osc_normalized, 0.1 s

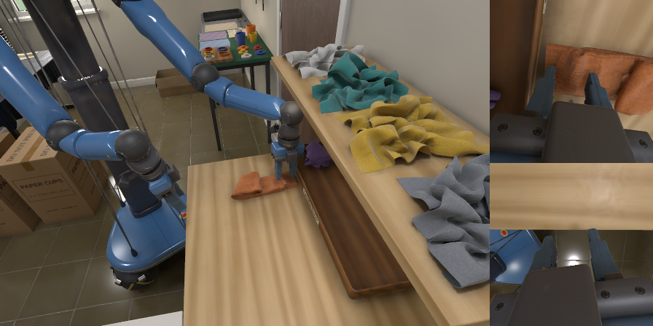R 561 50 104, 8 25 -97, 95 -31 0, 44. L 632 399 42, 2 -10 -99, -39 -92 8, 41. Base. Camera 1118 -66 668, -64 41 -65, 59 80 -8

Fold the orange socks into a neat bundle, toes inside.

[0.000, 0.000, 0.000, 0.000, 0.000, 0.000, 0.07, 0.002, -0.002, -0.037, 0.005, 0.008, 0.000, 0.14, 0.000, 0.000, 0.000]
